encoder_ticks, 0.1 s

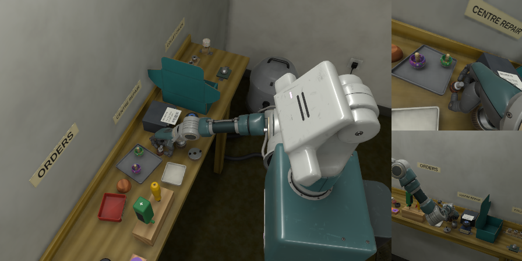R joints -11 41 -3 82 31 -30 40, 460 -421 14, 17 21 -96, 86 -51 4, 20, tips 17 22 107, 17 71 108, 7 44 74, -10 40 65, -21 39 59. Torso joints 915. Base. Camera 221 311 1185, 8 -59 -81, -99 -12 0
1925,2518,2016,2984,2400,1702,2500,20,17,22,107,17,71,108,7,44,74,-10,40,65,-21,39,59,915,0,0,2048

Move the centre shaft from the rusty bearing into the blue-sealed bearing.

1911,2505,2035,2998,2368,1713,2507,21,17,22,107,17,71,107,7,44,74,-10,41,66,-21,39,59,915,0,0,2048
